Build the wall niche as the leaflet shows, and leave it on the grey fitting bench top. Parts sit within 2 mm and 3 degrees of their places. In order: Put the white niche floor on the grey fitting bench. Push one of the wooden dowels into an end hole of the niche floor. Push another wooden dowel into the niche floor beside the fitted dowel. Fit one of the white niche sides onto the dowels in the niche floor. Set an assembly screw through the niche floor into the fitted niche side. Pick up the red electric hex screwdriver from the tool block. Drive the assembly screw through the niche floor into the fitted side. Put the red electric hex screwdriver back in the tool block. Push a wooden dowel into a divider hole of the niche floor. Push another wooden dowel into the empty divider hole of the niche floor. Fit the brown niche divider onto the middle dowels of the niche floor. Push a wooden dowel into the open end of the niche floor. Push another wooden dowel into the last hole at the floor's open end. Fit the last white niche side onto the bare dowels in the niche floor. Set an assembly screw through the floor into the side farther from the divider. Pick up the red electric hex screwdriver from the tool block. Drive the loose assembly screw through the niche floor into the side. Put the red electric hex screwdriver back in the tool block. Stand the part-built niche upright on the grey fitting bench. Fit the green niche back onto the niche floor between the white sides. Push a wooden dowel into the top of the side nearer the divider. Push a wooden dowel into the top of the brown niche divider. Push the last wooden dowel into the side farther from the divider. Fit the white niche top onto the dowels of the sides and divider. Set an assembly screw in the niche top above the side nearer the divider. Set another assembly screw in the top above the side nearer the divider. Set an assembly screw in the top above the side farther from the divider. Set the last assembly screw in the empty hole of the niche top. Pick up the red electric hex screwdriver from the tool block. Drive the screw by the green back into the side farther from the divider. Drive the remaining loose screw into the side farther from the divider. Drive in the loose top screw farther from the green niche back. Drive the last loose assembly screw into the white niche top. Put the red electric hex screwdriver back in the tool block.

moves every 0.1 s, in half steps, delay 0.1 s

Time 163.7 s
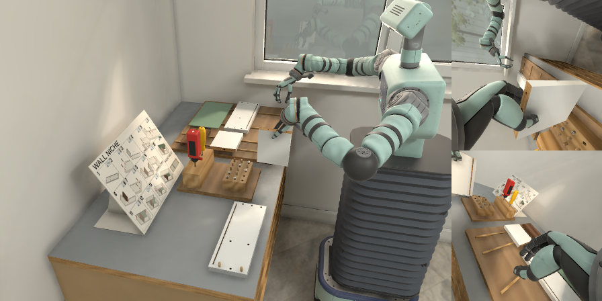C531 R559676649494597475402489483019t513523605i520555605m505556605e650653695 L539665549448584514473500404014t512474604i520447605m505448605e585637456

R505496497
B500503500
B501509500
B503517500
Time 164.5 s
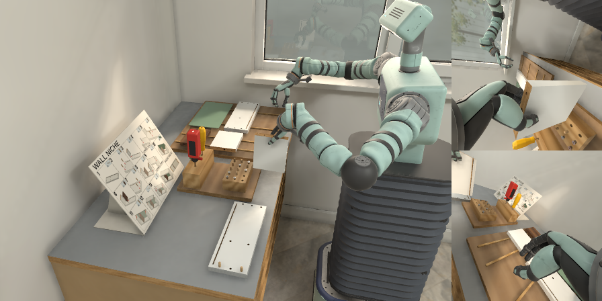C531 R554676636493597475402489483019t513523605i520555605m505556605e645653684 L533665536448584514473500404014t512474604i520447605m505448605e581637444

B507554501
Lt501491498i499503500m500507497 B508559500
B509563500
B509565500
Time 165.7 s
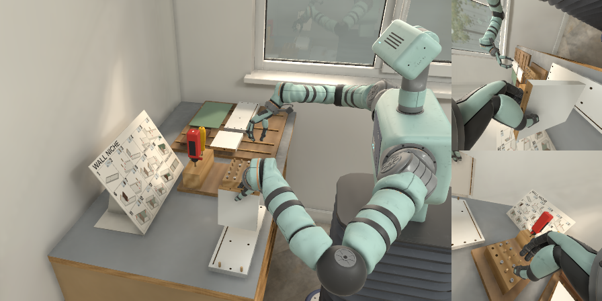C531 R522676559494597475402489483019t513523605i520555605m505556605e614653609 L502665458448584514474500404014t513474604i519447605m505448605e550637369

B506539500
B504532500
B503523500
B502515500
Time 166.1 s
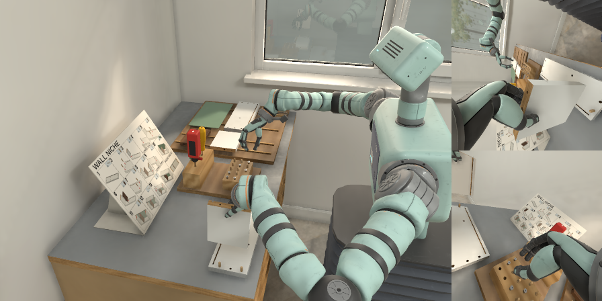C531 R516676543494597475402489483019t513523605i520555605m505556605e607653592 L496665443448584514474500403014t513474604i519447605m505448605e543637352

hold
hold
hold
hold
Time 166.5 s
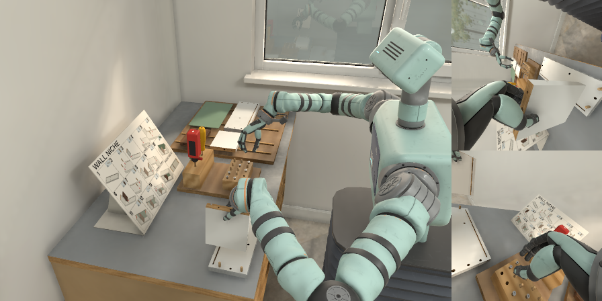C531 R515676541494597475402489483019t513523605i520555605m505556605e606653588 L495665441448584514474500404014t513474604i519447605m505448605e541637348

hold
hold
L501514496
L501532498
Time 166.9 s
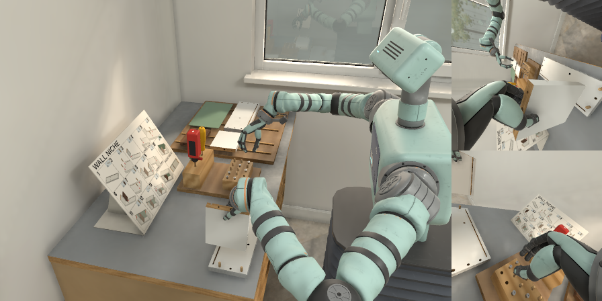C531 R515676541494597475402489483019t513523605i520555605m505556605e606653588 L495665441447584514474500403014t513474604i519447605m505448605e542637348

L500542500500502500500
L500546500
L501538498
L501526498
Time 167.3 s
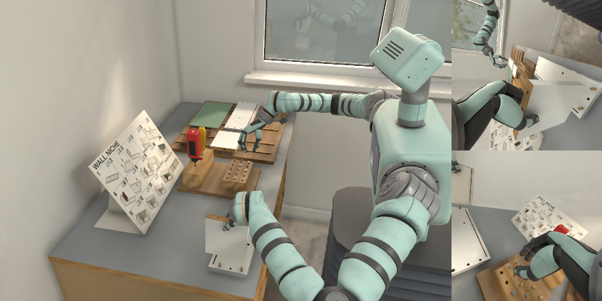C531 R515676541494597475402489483019t513523605i520555605m505556605e606653588 L494676441448584515473500404014t513474604i519447605m505448605e543642349

L502510499
hold
hold
hold
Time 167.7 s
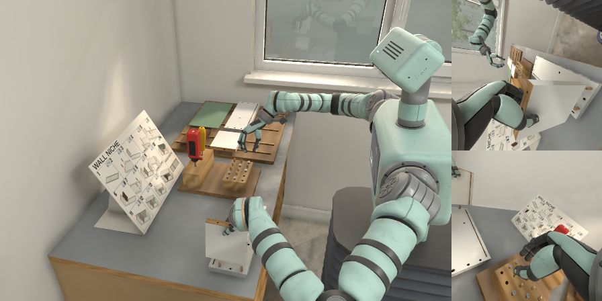C531 R515676541494597475402489483019t513523605i520555605m505556605e606653588 L494679440448584515473500404014t513474604i519447605m505448605e544645349

hold
hold
hold
hold
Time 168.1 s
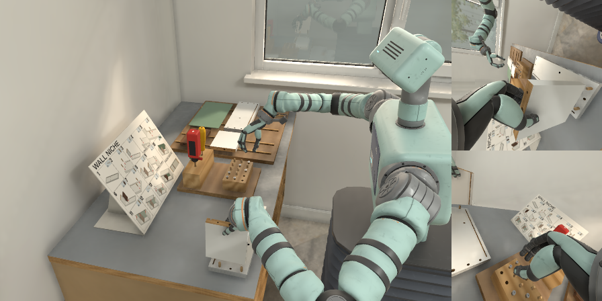C531 R515676541494597475402489483019t513523605i520555605m505556605e606653588 L494678441448584515473500404014t513474604i519447605m505448605e544645349

hold
L504498501498502499500
L504498501496502499500
L502498501496502499500t499491497i500503499
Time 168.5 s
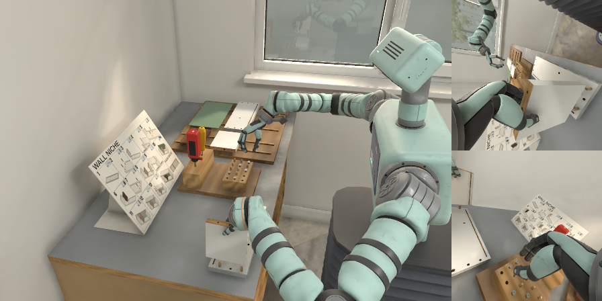C531 R515676541494597475402489483019t513523605i520555605m505556605e606653588 L494679441448584514472499404014t513474604i519447605m505448605e543645349

L502498501496502499500
L504498501496500499500
L504498501495500497500
L502498501495502497500
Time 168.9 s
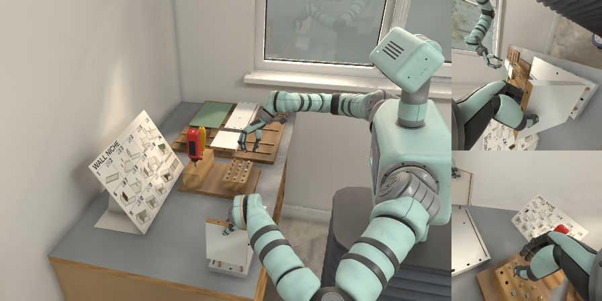C531 R515676541494597475402489483019t513523605i520555605m505556605e606653588 L495679441449585512472496404014t513474604i520447605m505448605e542644350

L502496501496502499500
L504496501496502499500
L504498501496502499500
L502498501496502499500
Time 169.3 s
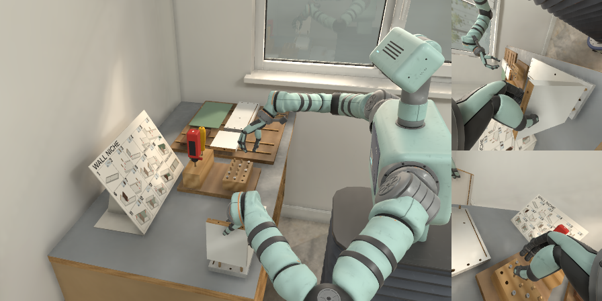C531 R515676541494597475402489483019t513523605i520555605m505556605e606653588 L495679441451587510470494405014t513474604i520447605m505448605e540643351

L502496501496502499500
hold
hold
hold
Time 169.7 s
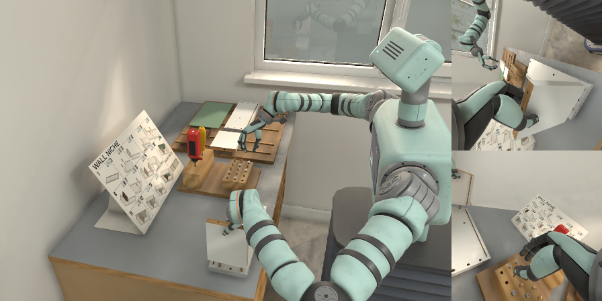C531 R515676541494597475402489483019t513523605i520555605m505556605e606653588 L495680441452587508469492405014t513474604i520447605m505448605e539643352

hold
hold
hold
hold
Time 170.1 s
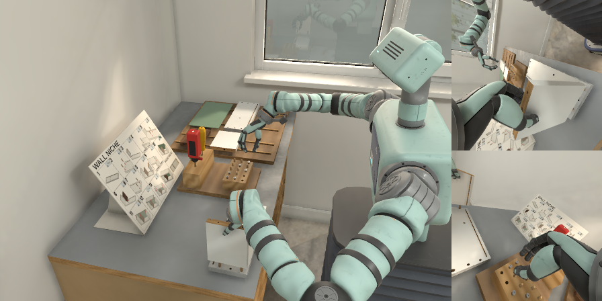C531 R515676541494597475402489483019t513523605i520555605m505556605e606653588 L495680441452587508469492405014t513474604i520447605m505448605e539643352

hold
hold
L504500501500498500500
L503504503500496500500
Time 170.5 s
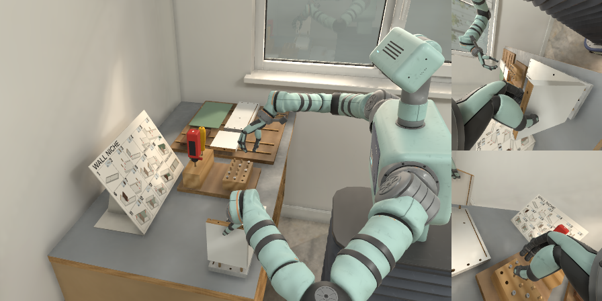C531 R515676541494597475402489483019t513523605i520555605m505556605e606653588 L495680441452587508469492405014t513474604i520447605m505448605e539643352

L502504501
L502504501
L502504499
L502504499
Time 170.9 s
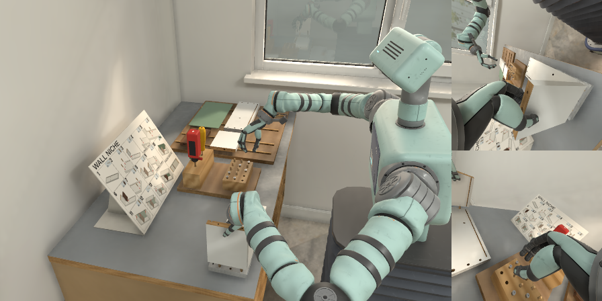C531 R515676541494597475402489483019t513523605i520555605m505556605e606653588 L495682442452587507470492405014t513474604i520447605m505448605e539644352

L502504499
L502504499
L502504499
hold
Lt502491498
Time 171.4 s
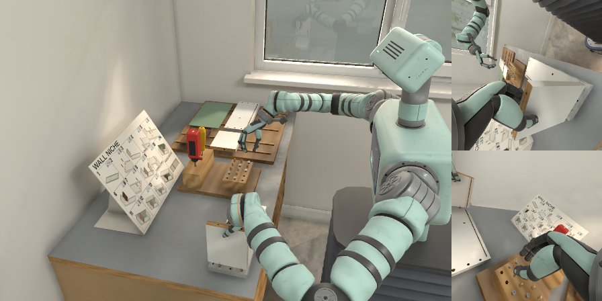C531 R515676542494597475402489483019t513523605i520555605m505556605e606653588 L495683442451587508471492405014t511474604i520447605m505449604e540645352

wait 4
L502496499
L502492499
L502488501
L502486501
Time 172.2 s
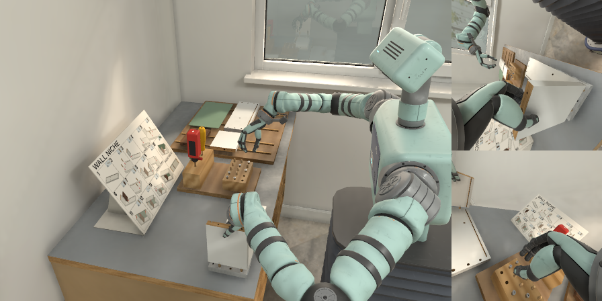C531 R515676541494597475402489483019t513523605i520555605m505556605e606653588 L495682442452587507471492405014t513475604i520447605m505449604e540644352

L504488501
hold
hold
L502496499
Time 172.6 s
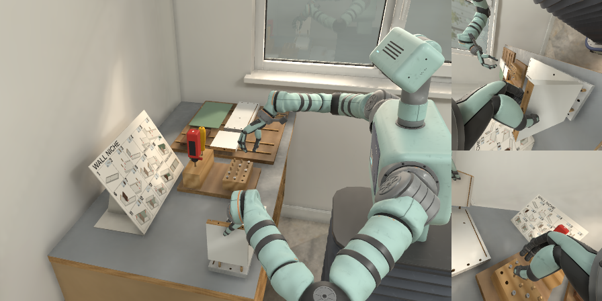C531 R515676541494597475402489483019t513523605i520555605m505556605e606653588 L495681442452587507470492405014t514475604i520447605m505449604e539644353

hold
hold
hold
hold
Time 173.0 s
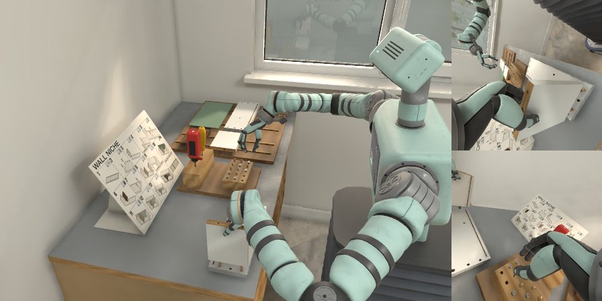C531 R515676541494597475402489483019t513523605i520555605m505556605e606653588 L495681442452587507470492405014t514474604i520447605m505449604e539644352

hold
L502494499498500501500
L501494498498502501500
L501494498498502499500
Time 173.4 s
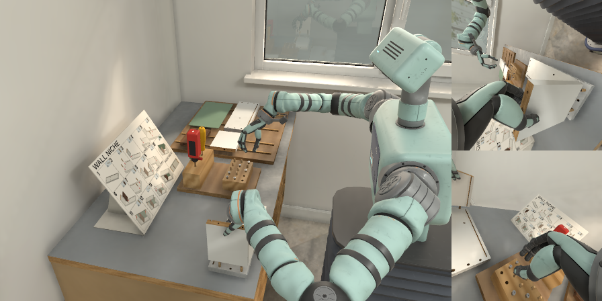C531 R515676541494597475402489483019t513523605i520555605m505556605e606653588 L495680442451587507471491405014t514474604i520447605m505449604e539643353

L502494499496502499500
L502494499496502501500
L502494499498502501500
hold
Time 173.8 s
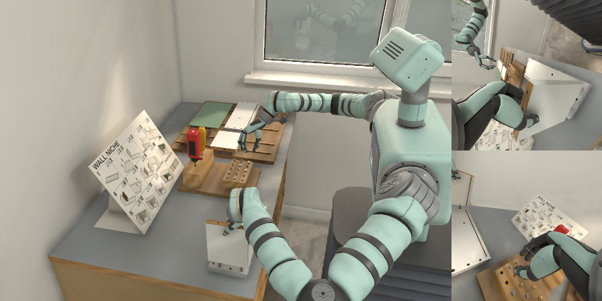C531 R515676541494597475402489483019t513523605i520555605m505556605e606653588 L494680442451587505469489406014t514474604i520447605m505449604e538642353

hold
hold
hold
hold
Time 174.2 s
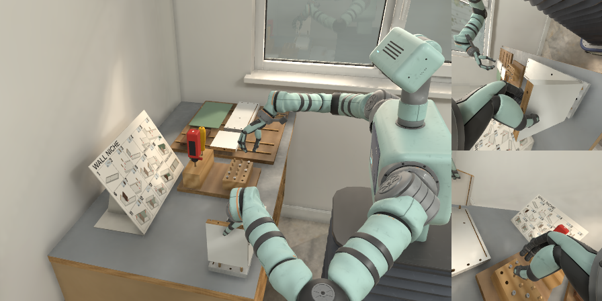C531 R515676541494597475402489483019t513523605i520555605m505556605e606653588 L495680442451587505468488406014t514474604i520447605m505449604e538642353

hold
hold
hold
hold
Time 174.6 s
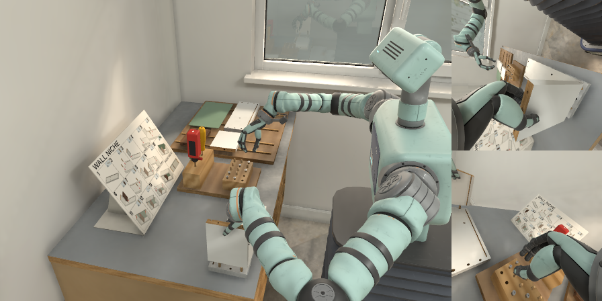C531 R515676541494597475402489483019t513523605i520555605m505556605e606653588 L494680442451587505468488406014t514474604i520447605m505449604e538642353

L502500501t499491497m500505497
L502504501
L500502500
L498498499
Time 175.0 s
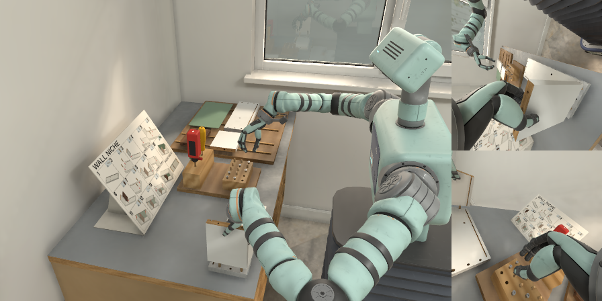C531 R515676541494597475402489483019t513523605i520555605m505556605e606653588 L494681442451587505468488406014t513474604i520447605m506449604e538643353

L501496498
L503498495
L505498495
L507496498
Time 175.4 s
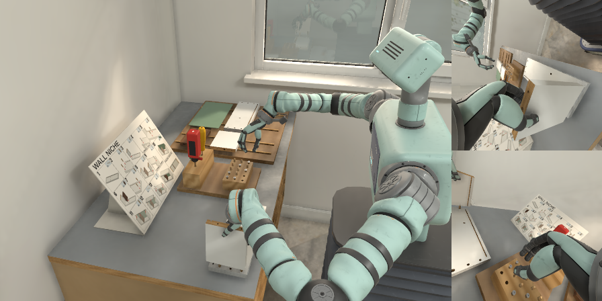C531 R515676541494597475402489483019t513523605i520555605m505556605e606653588 L494681441451587505468488406014t513474604i520447605m506448604e538643353

L506496502
L505498503
L503498505
hold
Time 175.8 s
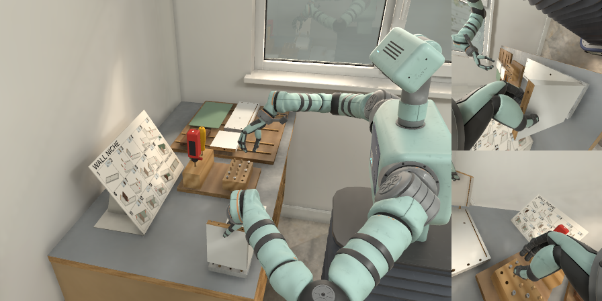C531 R515676541494597475402489483019t513523605i520555605m505556605e606653588 L495682441451587505468488406014t513474604i520447605m506448604e539643353

L499496502
L498498499
L499498498
L501498496
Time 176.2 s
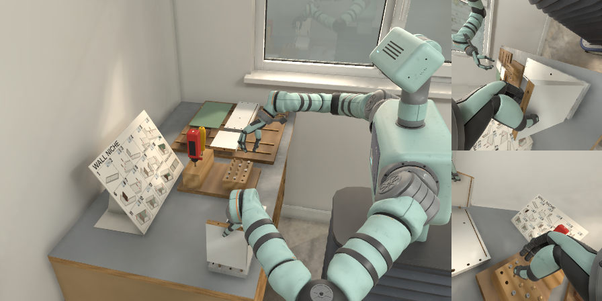C531 R515676541494597475402489483019t513523605i520555605m505556605e606653588 L494682442451587505468488406014t513474604i520447605m506448604e538644354

L503498495
L505498495
hold
L507498498
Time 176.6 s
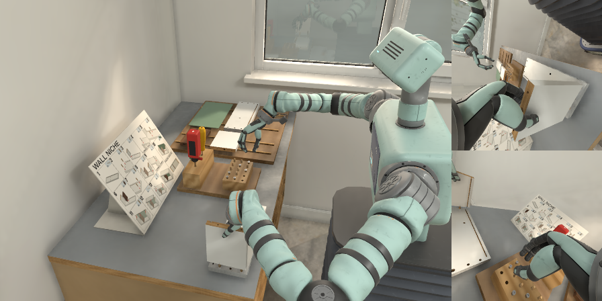C531 R515676541494597475402489483019t513523605i520555605m505556605e606653588 L494682441451587505468488406014t513474604i520447605m506449604e539643353

L506500500
L505500503
L503500505500502500500
L499500502
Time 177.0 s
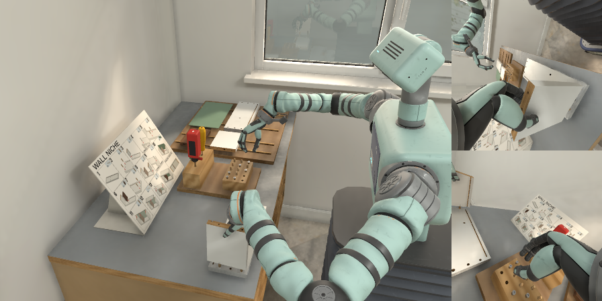C531 R515676541494597475402489483019t513523605i520555605m505556605e606653588 L495682442451587505469488406014t512475604i520447605m506449604e539644353

L498502499
L499502498
Lt501491498m499505499
L505500497
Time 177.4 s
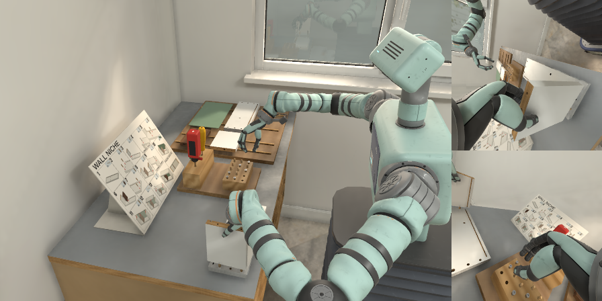C531 R515676542494597475402489483019t513523605i520555605m505556605e606653588 L494682442451587506468488406014t512475604i520447605m506449604e538644354

L505500497
L503502497
hold
hold
Lt502490497m500504498
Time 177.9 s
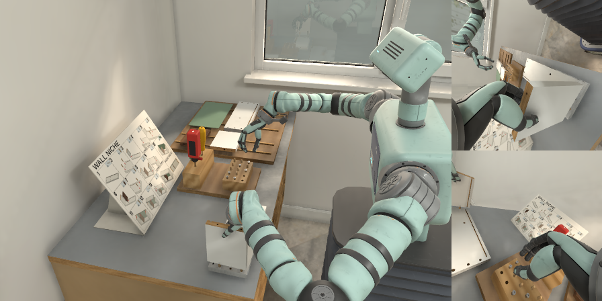C531 R515676542494597475402489483019t513523605i520555605m505556605e606653588 L494682442451587506468488406014t512475604i520447605m505449604e539644353

hold
L502502499
hold
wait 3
L502498499
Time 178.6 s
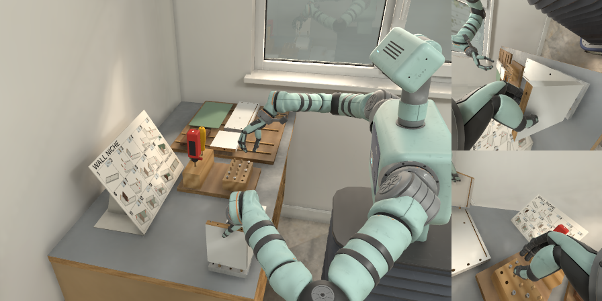C531 R515676542494597475402489483019t513523605i520555605m505556605e606653588 L494683442451587506468488406014t512474604i520447605m505449604e539644353

L502494499
L502490499
L502488499
L502488501
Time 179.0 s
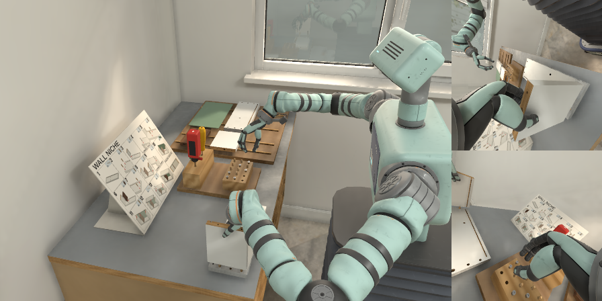C531 R515676541494597475402489483019t513523605i520555605m505556605e606653588 L494682442451587506468488406014t513474604i520447605m505448604e538643353

L502488501
hold
hold
hold
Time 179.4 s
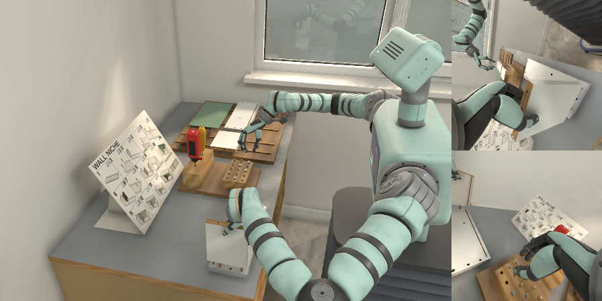C531 R515676541494597475402489483019t513523605i520555605m505556605e606653588 L494680442451587506468488406014t513474604i520446605m505448604e538643353

hold
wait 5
L504498499
L506502500
hold
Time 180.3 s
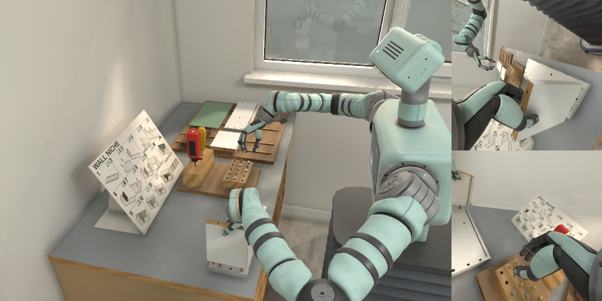C531 R515676541494597475402489483019t513523605i520555605m505556605e606653588 L495681442451587506468488406014t513474604i520446605m505448604e538643353

L500498500
L501496498
L503496495
L505498495
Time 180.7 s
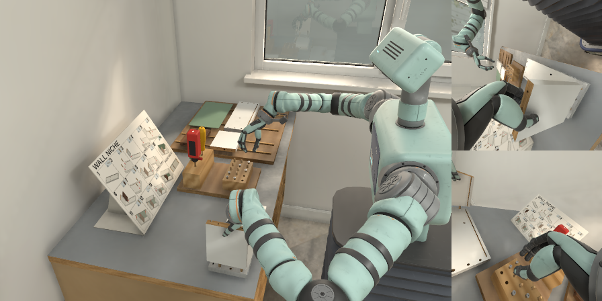C531 R515676541494597475402489483019t513523605i520555605m505556605e606653588 L494681442451587506468488406014t513474604i520446605m505448604e538643353

L507498498
L506498502
L505498503
hold
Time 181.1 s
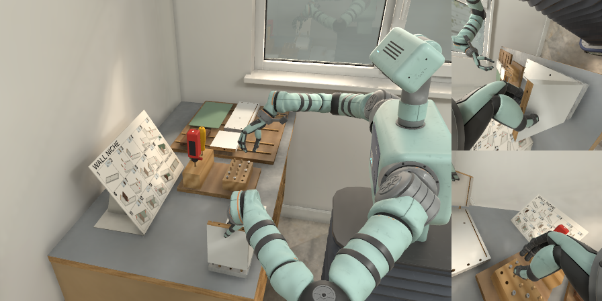C531 R515676541494597475402489483019t513523605i520555605m505556605e606653588 L495682441451587506468488406014t513474604i520446605m505448604e539643353

L501496502
L499496504
L498498501
L499498498
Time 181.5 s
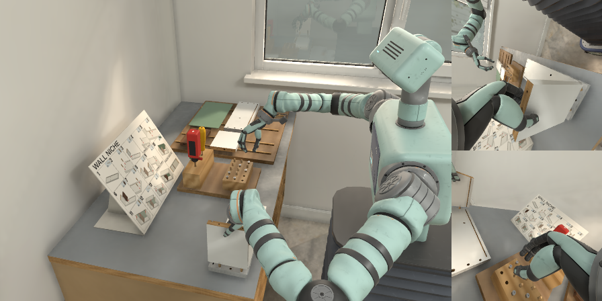C531 R515676541494597475402489483019t513523605i520555605m505556605e606653588 L495682442451587506468488406014t513474604i520446605m505448604e538644353

L502498494
hold
L503498495
L505498495
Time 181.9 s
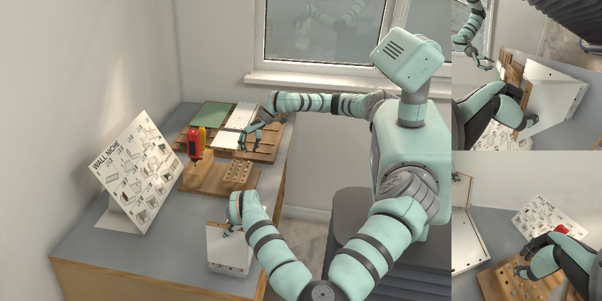C531 R515676541494597475402489483019t513523605i520555605m505556605e606653588 L495682441451587506468488406014t513474604i520446605m505448604e539644353

L507498498
L508500502
L505500503t500491498i500505499m500504500
L501502502
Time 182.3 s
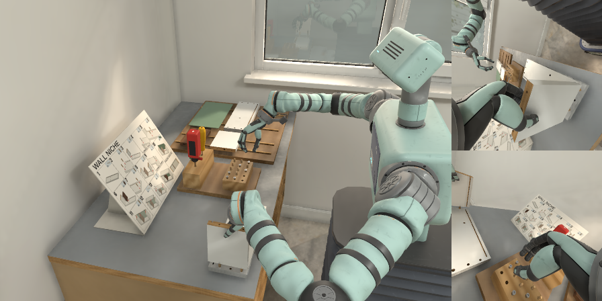C531 R515676541494597475402489483019t513523605i520555605m505556605e606653588 L495682442451587506468488406014t513474604i520446605m505448604e539643353

L499502502
L498502499
hold
hold
